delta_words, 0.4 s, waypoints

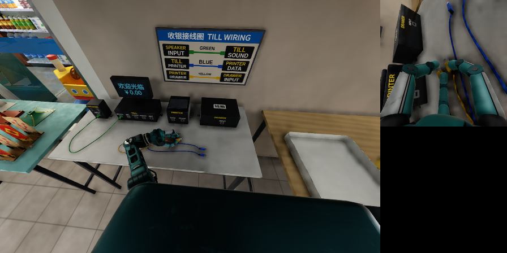R -90 633 441, 79 53 32, -49 85 -20, 22, tips 0 -19 152, 17 10 152, -17 10 152. Base. Head -85 50. Camera 1488, 0 77 64, 100 0 0

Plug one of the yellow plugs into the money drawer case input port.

R right 4 down 14 tipaway 0 close 5t500503499i497498499m503499500 B500500500 E500500
